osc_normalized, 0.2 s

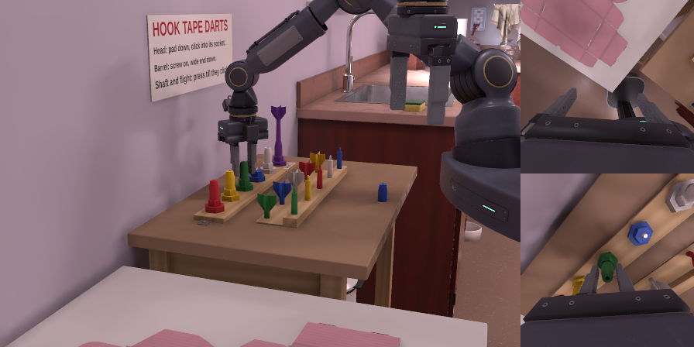R 568 -359 900, 0 0 -100, -94 -35 0, 31. L 431 270 1139, 0 0 -100, 0 -100 0, 110. Camera 781 1034 1266, -17 -95 -26, -98 18 0

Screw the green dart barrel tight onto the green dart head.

[0.000, -0.003, 0.001, 0.006, -0.006, 0.705, 0.44, 0.000, 0.000, 0.000, 0.000, 0.000, 0.000, -1.00]
